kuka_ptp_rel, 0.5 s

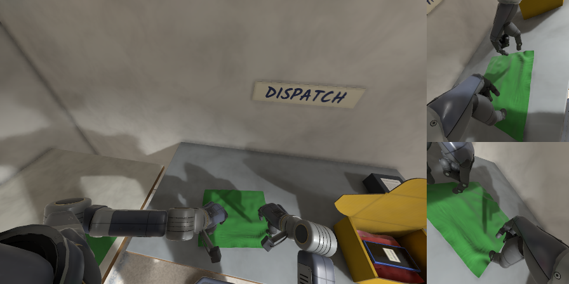R joints 29 -14 -26 121 13 -77 -32, 369 -139 60, 0 -1 -100, 89 46 0, 20, tips 15 22 124, 15 71 125, 6 44 75, -10 40 66, -22 39 60. L joints 54 53 -121 124 16 -64 48, 325 40 73, 0 1 -100, -78 63 1, 20, tips 15 -23 124, 15 -71 125, 6 -43 74, -10 -40 66, -21 -39 60. Torso joints 619. Base. Head 10 42. Camera 114 15 687, 73 13 -67, 17 -98 0

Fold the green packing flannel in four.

R: PTP_REL {A1 -2.07, A2 14.93, A3 -1.98, A4 -9.43, A5 11.53, A6 -7.26, A7 -6.78}
R: GRIP(20.4)
L: PTP_REL {A1 -7.91, A2 3.90, A3 3.87, A4 -3.63, A5 9.79, A6 6.56, A7 -9.92}
L: GRIP(19.7)
